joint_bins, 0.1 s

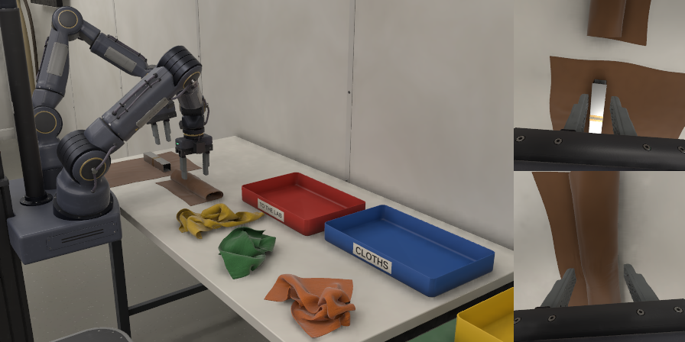R joints -3 50 28 95 -47 60 -34, 461 -39 858, -2 0 -100, 100 0 -2, 66. L joints -3 25 8 107 -32 50 -60, 454 178 922, 10 0 -100, -100 0 -10, 30. Torso joints 482. Base. Camera -380 -1702 1504, 51 79 -33, 84 -55 -2

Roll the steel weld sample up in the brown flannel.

128 129 126 130 126 124 130 153 128 128 128 128 128 128 128 71 128 128 128 128
